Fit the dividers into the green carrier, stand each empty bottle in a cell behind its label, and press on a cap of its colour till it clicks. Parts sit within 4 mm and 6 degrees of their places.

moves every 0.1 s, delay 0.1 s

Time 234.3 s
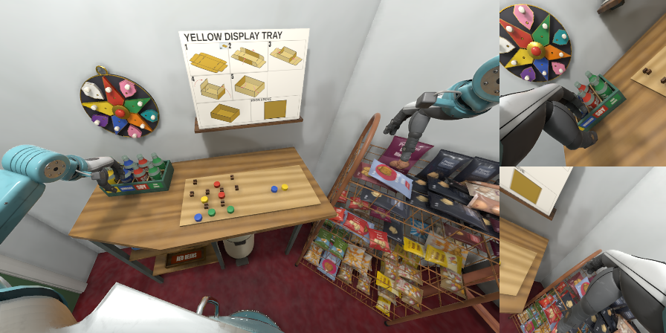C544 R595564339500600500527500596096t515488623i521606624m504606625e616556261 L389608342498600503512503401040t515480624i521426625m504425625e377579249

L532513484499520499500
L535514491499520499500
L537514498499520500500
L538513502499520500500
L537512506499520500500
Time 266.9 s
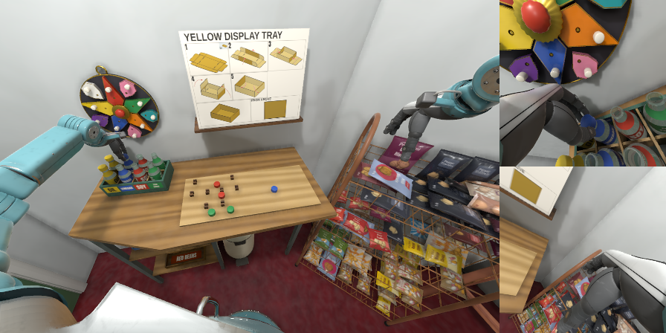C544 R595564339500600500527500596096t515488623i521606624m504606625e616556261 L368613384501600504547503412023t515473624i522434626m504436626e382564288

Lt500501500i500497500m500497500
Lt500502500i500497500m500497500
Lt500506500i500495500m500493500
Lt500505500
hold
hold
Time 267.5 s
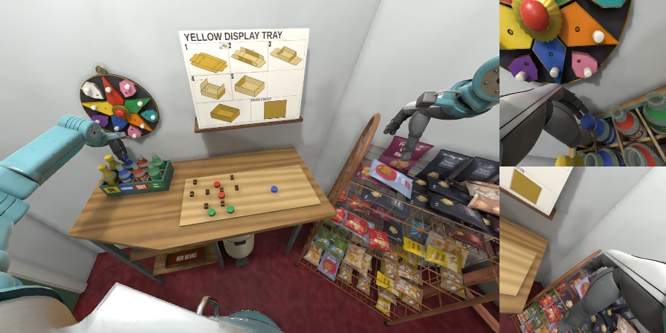C544 R595564339500600500527500596096t515488623i521606624m504606625e616556261 L369613384501600504547503412035t515478624i522428626m504428626e382564288

L500495500t500503500i499498500m500498500
L501489500t500502500
L505480499500501500500
L513475498500502500500
L527479497500504500500e494490496
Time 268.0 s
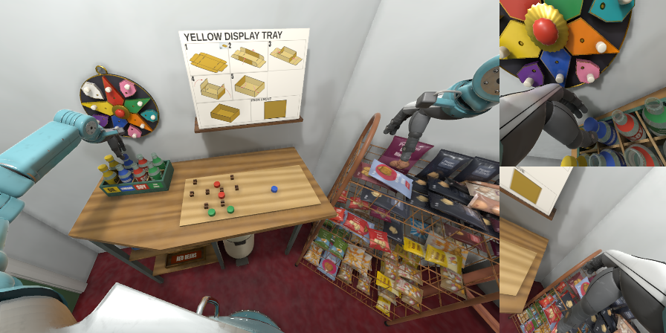C544 R595564339500600500527500596096t515488623i521606624m504606625e616556261 L370607384501600504547503412040t515480624i521426626m504426626e382562288

L543488495500506500500
L552496494499508500500
L556500493499509500500
L556502493499509500500
L556504493500509500500
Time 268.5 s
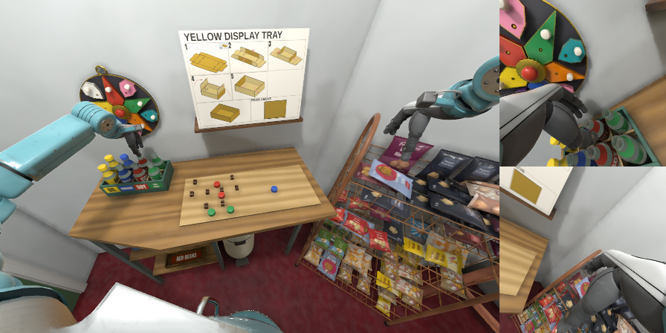C544 R595564339500600500527500596096t515488623i521606624m504606625e616556261 L397603381500600503534503406040t515480624i521426626m504426626e381562287

L556505494500509500500
L557507494499509500500
L557508494499508500500
L556509493499508500500
L555510493500509499500
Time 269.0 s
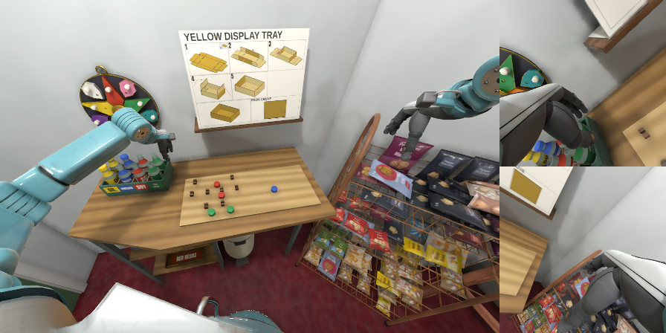C544 R595564339500600500527500596096t515488623i521606624m504606625e616556261 L426606377500600502519502402040t515480624i521426626m504426626e389570292

L555511493500509499500
L555512493499509500500e525514514
L556512494499508500500e527513515
L555512494500508500500
L555513493500509500500
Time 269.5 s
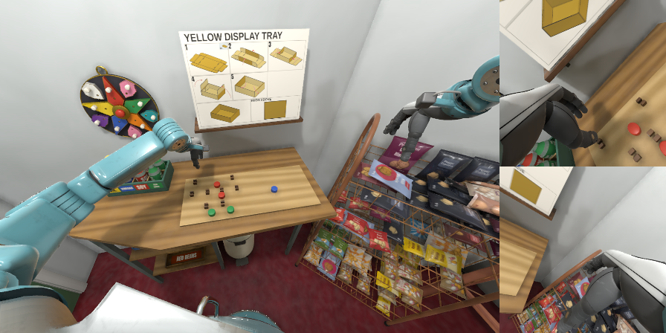C544 R595565340500600500525500597096t515488623i521606624m504606625e617557262 L455614372501600502505502400040t515480624i521426626m504426626e403579297

L555513493500509500500
L555513494499508500500
L555514493499508500500
L555514493500509500500
L555514493500509500500
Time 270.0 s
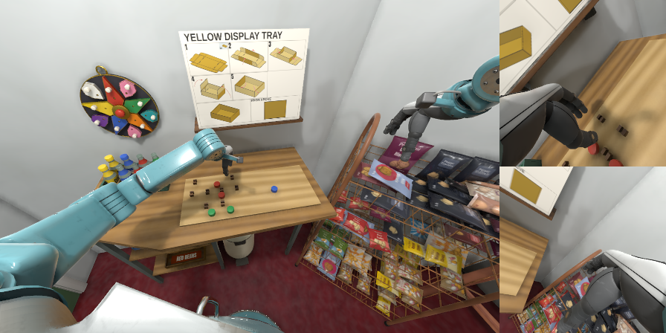C544 R595564339500600500527500596096t515488623i521606624m504606625e616556261 L484619370500600501488501401040t515480624i521426626m504426626e421585305

L555513494500508500500e538504508
L555513494500508500500
L555514493500509500500
L555514493500509500500
L553515493500508500500
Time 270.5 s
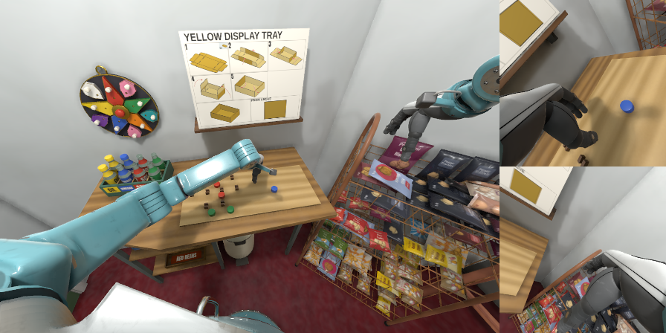C544 R595564339500600500527500596096t515488623i521606624m504606625e616556261 L510626366500600500474500403040t515480624i521426626m504426626e437586307

L544519495500507500500
L532523496500505500500
L517521498
L506515499500501499500
L500508499
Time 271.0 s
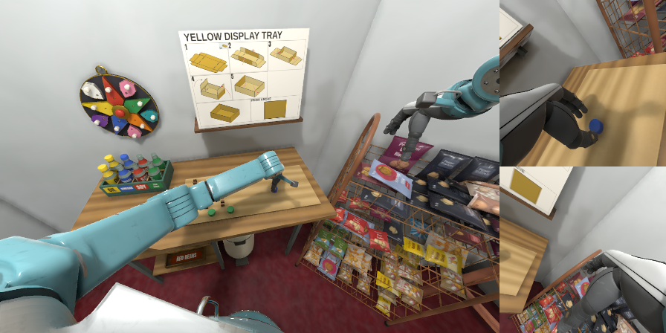C544 R595564339500600500527500596096t515488623i521606624m504606625e616556261 L527636364500600500465500406040t515480624i521426626m504426626e455587305

hold
hold
L500500500
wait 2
L500503500
L500507500
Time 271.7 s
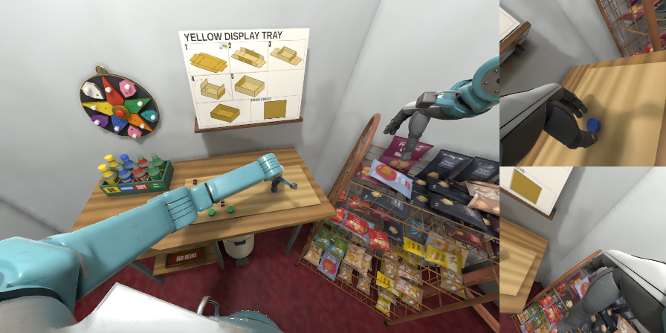C544 R595564339500600500527500596096t515488623i521606624m504606625e616556261 L527637364500600500465500406040t515480624i521426626m504426626e455588305

L500510500
L500510501t500497500i500504500m500504500
L500508500t500494500i500506500m500506500
L500506500i500506500
L501504500t500495500i500507500m500506500
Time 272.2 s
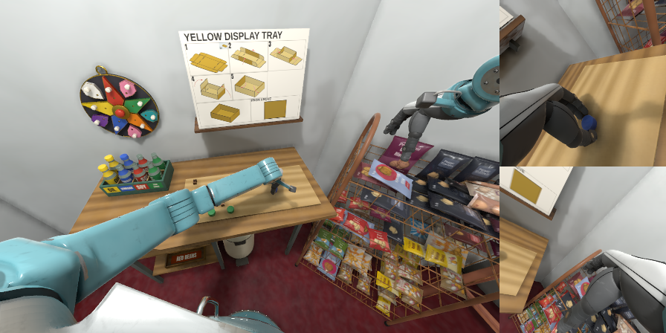C544 R595564339500600500527500596096t515488623i521606624m504606625e616556261 L527642364500600500465500406030t515476624i521431626m504431626e456589304

Lt500496500i500507500m500506500
Lt500496500i500507500m500506500
Lt500501500i500502500m500506500
Lm500506499
Lt500495499i500505499m500501499
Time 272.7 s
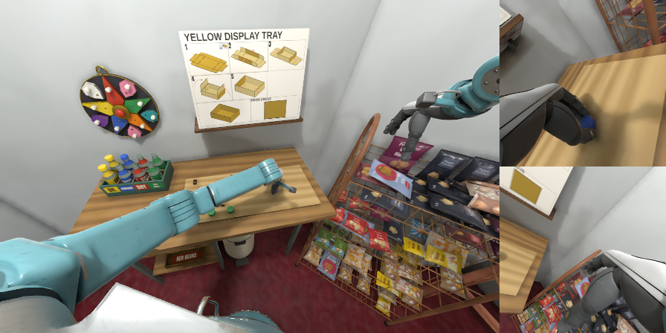C544 R595564339500600500527500596096t515488623i521606624m504606625e616556261 L528642364500600500465500406024t515476625i521436626m504438626e456589304

Lt501489498i500508498m500501499
Lt501490498i500506498m500500499
Lt501490498i500506498
Lm500502499
hold
hold
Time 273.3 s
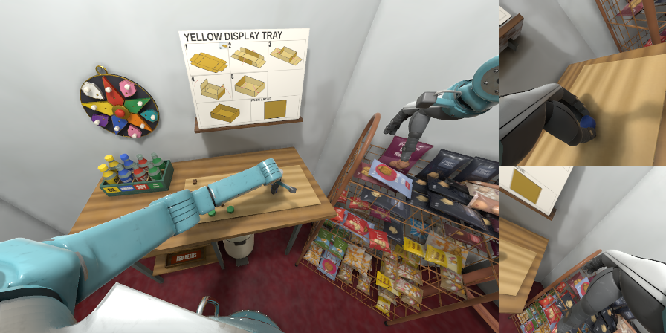C544 R595564339500600500527500596096t515488623i521606624m504606625e616556261 L527642364500600500465500406022t515474624i521437626m504437625e456589304

L500494500
L498488500e494496505
L489479500500498500500i499507498e486495507
L477473501500496500500
L463475502500493500500
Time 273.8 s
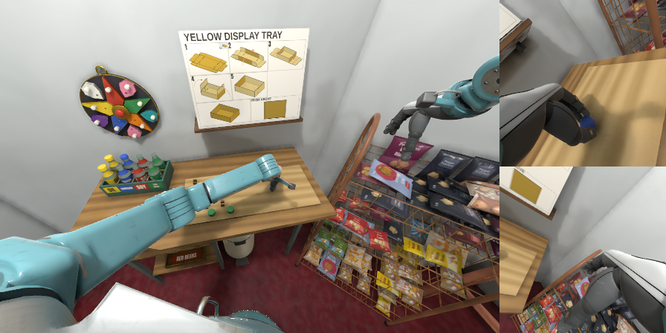C544 R595564339500600500527500596096t515488623i521606624m504606625e616556261 L523634364500600500468500405022t515474624i521437626m504438625e450587306

L450482502500491500500t501489498i500508498m501503499
L444485502500489500500i500509498
L443486501500489500500t501488497
L444486502500489501500i499509497e458496496
L444486502499490501500
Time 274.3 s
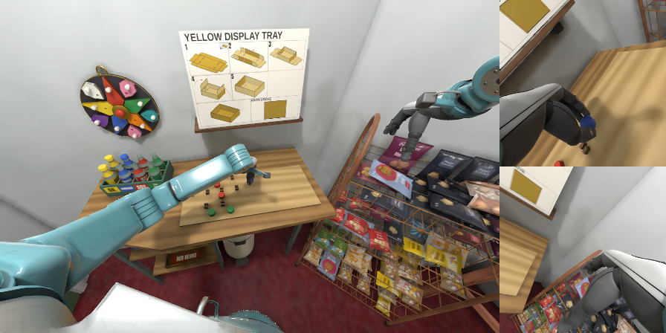C544 R595564339500600500527500596096t515488623i521606624m504606625e616556261 L498627365501600501484501401021t515473625i522437626m504438625e433589305

L443486502499490500500
L443486502500489500500
L444486502500489501500
L444486502499489501500
L444487502499489500500e463484488
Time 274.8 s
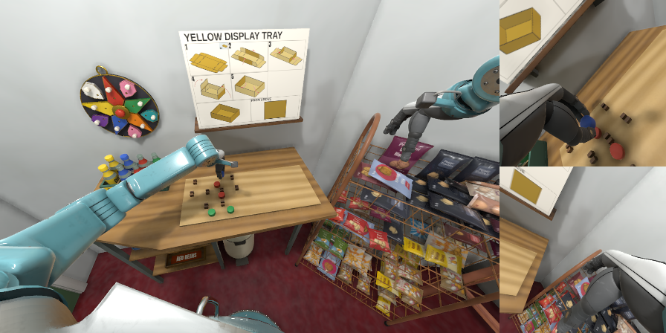C545 R595565339500600500526500597096t515488623i521606624m504606625e616556261 L468620365500600500504500400021t515473624i521437626m504438625e412586298

L443487502500490500500
L443487502500490500500
L444487502500489500500
L444488502500489500500
L443489502500489501500
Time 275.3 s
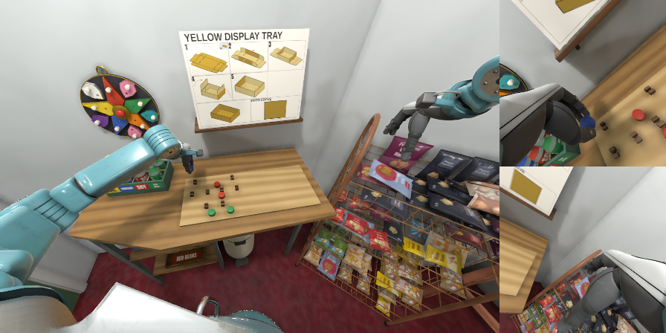C544 R595564339500600500527500596096t515488623i521606624m504606625e616556261 L439613368501600500522500402021t515473624i521437626m504438625e394577293

L442489502500489501500
L442490502500489501500
L442492502500489500500
L443493502500489500500
L443495502500489500500e483474486
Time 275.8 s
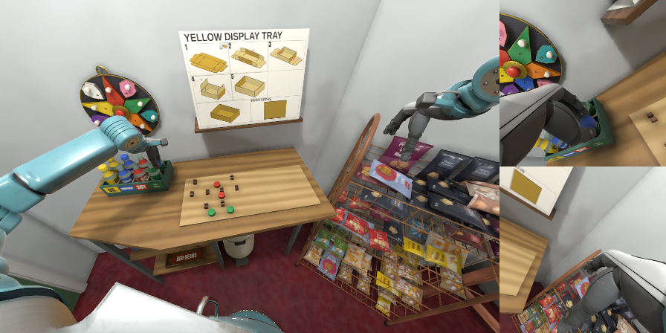C544 R595564339500600500527500596096t515488623i521606624m504606625e616556261 L409608369500600500541500409021t515473624i521437626m504438625e381565284

L442497502500489500500
L442498502500490501500
L444499502500490500500
L452501501500491500500
L462503501500493500500
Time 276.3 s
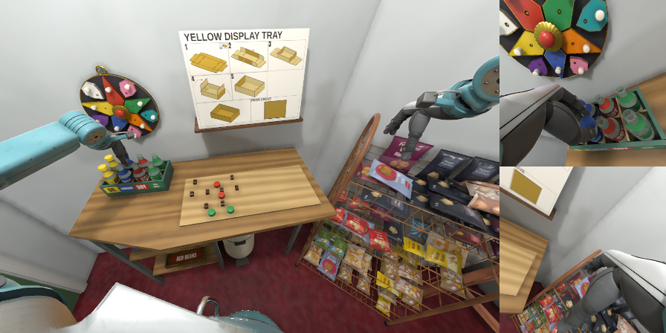C544 R595564339500600500527500596096t515488623i521606624m504606625e616556261 L377606370501600500558500419021t515473624i521437626m504438625e374553278

L477505501500496501500
L490506500500498501500
L498505499
L500502500
hold
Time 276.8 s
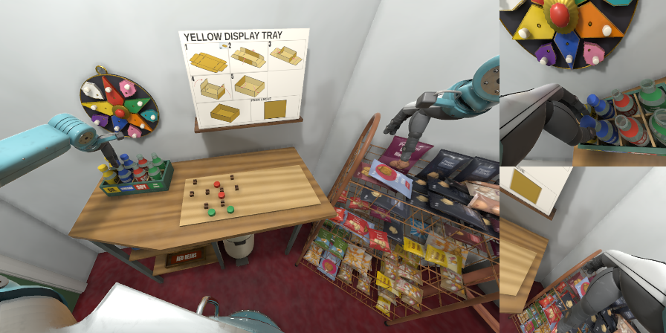C544 R595564339500600500527500596096t515488623i521606624m504606625e616556261 L371608370500600500562500421021t515473624i521437626m504438625e374554278

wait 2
L500502501501500499500
L500504502501500497500
L500506502
L500507501
L500507500
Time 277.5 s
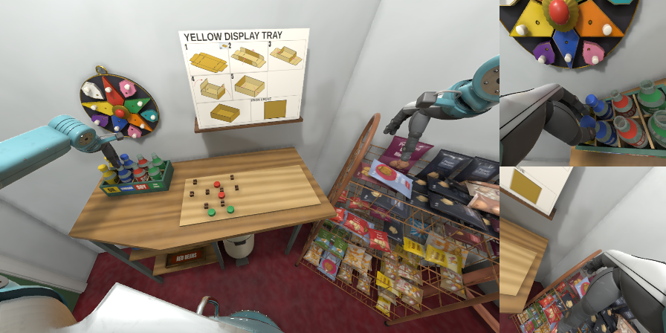C544 R595564339500600500527500596096t515488623i521606624m504606625e616556261 L371610371502600501562499421021t515473624i521437626m504438625e374555278

L500506500
hold
hold
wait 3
L500501500t500494499i500504499m500501500
L500502500t500499500i500501500m500501500
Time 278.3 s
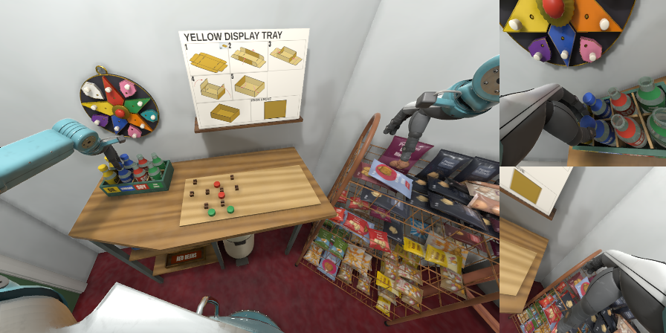C544 R595564339500600500527500596096t515488623i521606624m504606625e616556261 L371612371502600501562499421021t515473624i521437626m504438625e374556278

Lt500501500i500499500m500499500
Lt500502500i500498500m500498500
Lt500502500i500498500m500497500
Lt500502500i500497500m500497500
Lt500506500i500492500m500492500
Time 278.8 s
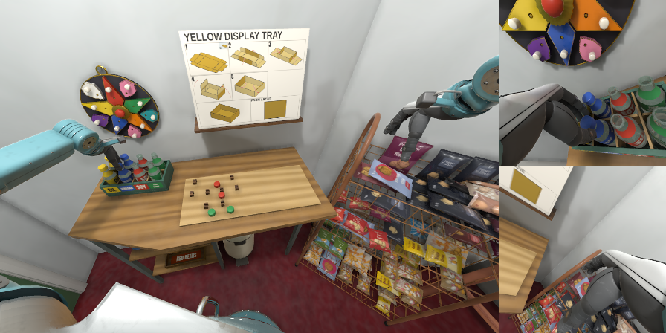C544 R595564339500600500527500596096t515488623i521606624m504606625e616556261 L371613371502600501562499421027t515476625i521434626m504435626e374556278

Lt500503500
Li500495500
hold
L500497500t500502500i500498500m500497500
L500493500
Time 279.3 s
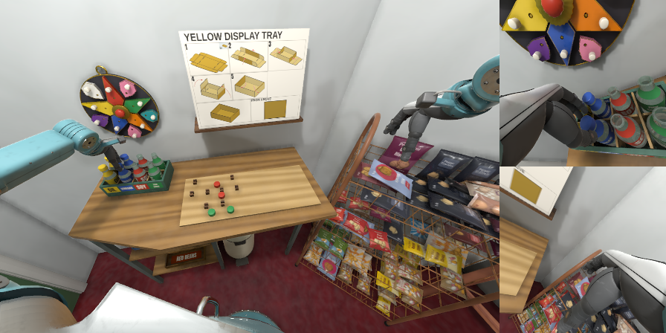C544 R595564339500600500527500596096t515488623i521606624m504606625e616556261 L371613371502600501562499421037t515479625i521427626m504428626e374556278

L503485500i500499499
L507477500500501500500
L518476500500504500500
L533484500500507500500
L545494500500509500500
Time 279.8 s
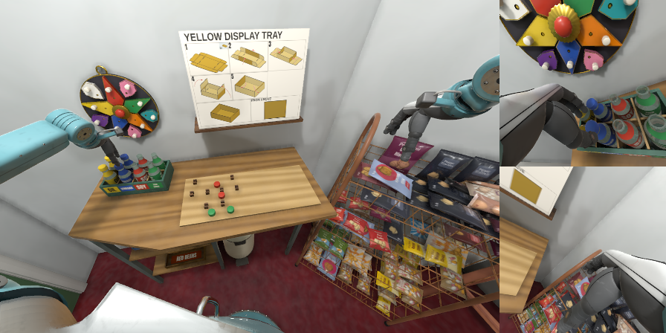C544 R595564339500600500527500596096t515488623i521606624m504606625e616556261 L376604371502600501559499419041t515481625i521426625m504425626e374553278

L552501501500510500500
L554507501500510500500
L554511501500510500500
L553514500500510501500
L553517500499511501500
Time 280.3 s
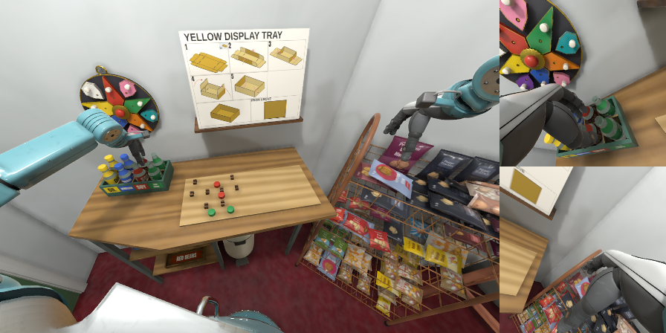C544 R595564339500600500527500596096t515488623i521606624m504606625e616556261 L403606371502600501543500410041t515481625i521426625m504425626e379563284

L552519501500511500500
L551520501500510500500
L551520500500510500500
L551521500500510500500e524519514
L551522501500510500500
